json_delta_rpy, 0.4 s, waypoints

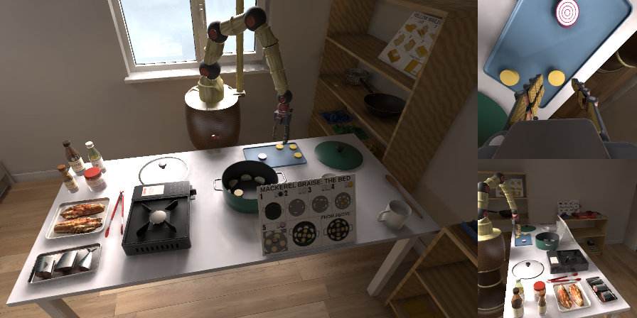R 320 383 78, 1 -1 -100, -74 -67 0, 63. Base. Camera 1608 -87 1022, -76 13 -63, 17 99 -1

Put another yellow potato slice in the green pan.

{"arm": {"position": {"x": -1.5, "y": 4.2, "z": -41.1}, "rotation": {"roll": 0.5, "pitch": 0.4, "yaw": 0.0}}, "base": {"forward": 0.0, "left": -0.1, "turn_left": 0.0}}
